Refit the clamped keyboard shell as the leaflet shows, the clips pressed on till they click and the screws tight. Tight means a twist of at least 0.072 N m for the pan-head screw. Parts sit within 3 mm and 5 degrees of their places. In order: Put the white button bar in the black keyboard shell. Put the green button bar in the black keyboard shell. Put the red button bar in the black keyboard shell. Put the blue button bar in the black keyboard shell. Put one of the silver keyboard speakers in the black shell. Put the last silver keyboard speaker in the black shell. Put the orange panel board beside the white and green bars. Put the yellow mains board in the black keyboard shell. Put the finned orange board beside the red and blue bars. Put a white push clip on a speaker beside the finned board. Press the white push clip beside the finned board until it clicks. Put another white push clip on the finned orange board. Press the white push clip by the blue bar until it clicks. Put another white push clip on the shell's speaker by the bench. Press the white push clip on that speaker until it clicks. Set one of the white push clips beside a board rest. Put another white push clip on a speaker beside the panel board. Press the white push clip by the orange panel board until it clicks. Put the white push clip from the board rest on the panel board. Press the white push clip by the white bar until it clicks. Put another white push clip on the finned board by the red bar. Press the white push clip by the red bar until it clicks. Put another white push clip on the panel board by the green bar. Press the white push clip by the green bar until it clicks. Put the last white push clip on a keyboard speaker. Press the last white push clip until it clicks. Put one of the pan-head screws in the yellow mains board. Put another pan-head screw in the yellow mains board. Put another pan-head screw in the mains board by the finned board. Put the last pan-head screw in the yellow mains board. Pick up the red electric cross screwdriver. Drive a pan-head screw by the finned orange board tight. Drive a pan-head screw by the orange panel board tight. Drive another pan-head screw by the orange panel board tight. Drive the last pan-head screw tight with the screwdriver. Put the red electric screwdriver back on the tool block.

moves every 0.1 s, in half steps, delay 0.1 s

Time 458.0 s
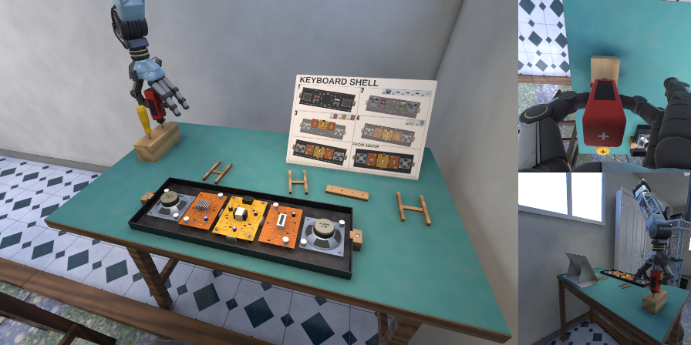C537 R396592481501600501596499472035t500469658i530604672m500527659r470604672e437437414

R500488500
R498470499
R498456499
R500448497
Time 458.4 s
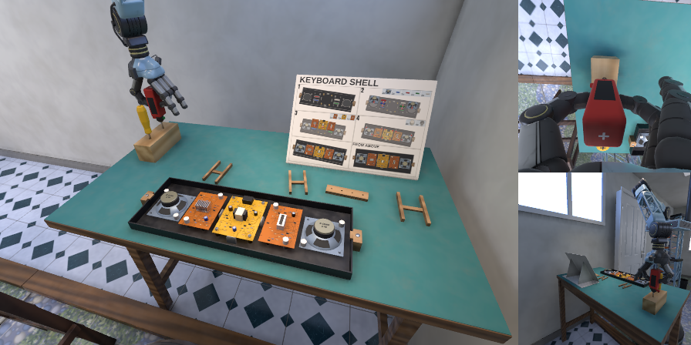C537 R396588481501600501596499472035t500469658i530599675m500527659r470599675e438433413

R500446500
R500448500e502462491
R505452497e506464489
R510454491e511462486
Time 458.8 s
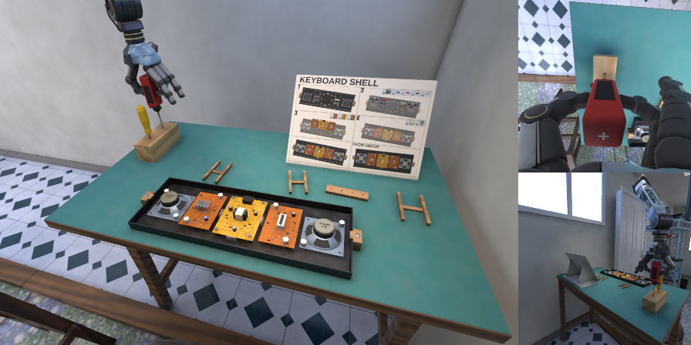C537 R396577481501600501596499472035t500469658i530599675m500527659r470599675e439424410

R525464476e522464482
R545478462e533466478
R563492446e546468473
R572498435e550466468
